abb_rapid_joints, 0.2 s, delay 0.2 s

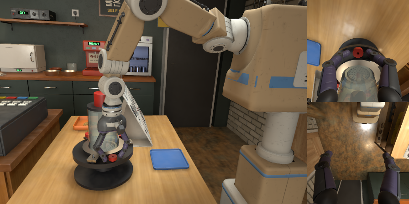R joints 142 4 -117 78 -84 54 64, 385 -139 474, 0 0 -100, 0 100 0, 126, tips 0 -74 146, 0 74 147. L joints 57 127 -120 106 -30 6 2, -46 617 120, 0 0 -100, -44 90 0, 38, tips 0 28 146, 0 -27 146. Torso joints 607. Base. Camera -649 558 480, 96 -11 -27, -10 -99 4
T_ROB_R: MoveAbsJ [141.5,4.4,-117.0,77.9,-83.9,54.0,63.6], vmax, fine, tool0;
T_ROB_R: g_MoveTo 126.1;
T_ROB_R: Set_thumb [0.0,-74.4,146.1];
T_ROB_R: Set_index [0.0,73.6,146.7];
T_ROB_L: MoveAbsJ [57.0,127.2,-120.1,105.9,-30.4,5.9,2.5], vmax, fine, tool0;
T_ROB_L: g_MoveTo 38.1;
T_ROB_L: Set_thumb [0.0,27.6,145.6];
T_ROB_L: Set_index [0.0,-27.1,146.3];
Set_torso [607.0];
Set_base [0.0,0.0,0.0];

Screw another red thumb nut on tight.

T_ROB_L: MoveAbsJ [57.0,127.2,-120.1,106.0,-30.4,5.8,2.5], vmax, fine, tool0;
T_ROB_L: g_MoveTo 27.9;
T_ROB_L: Set_thumb [0.0,21.7,145.6];
T_ROB_L: Set_index [0.0,-21.5,146.3];
Set_base [0.1,-0.1,0.0];
